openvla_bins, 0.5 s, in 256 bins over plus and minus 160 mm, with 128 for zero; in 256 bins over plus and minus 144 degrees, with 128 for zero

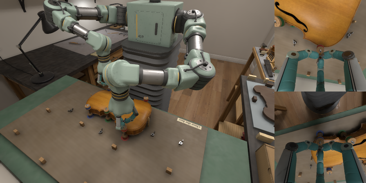R -169 -43 786, 1 78 62, 28 60 -75, 9, tips 0 -14 132, 10 6 132, -10 5 131. L -58 133 562, 0 79 62, 95 -20 24, 9, tips 0 14 132, 12 -6 133, -9 -4 132. Base. Camera 1392, 0 -78 -62

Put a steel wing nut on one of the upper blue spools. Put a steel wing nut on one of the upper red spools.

128 136 134 128 140 138 0 128 128 128 128 128 127 129 127 128 127 137 135 128 140 138 0 128 128 128 128 128 128 128 128 128 128 128 128
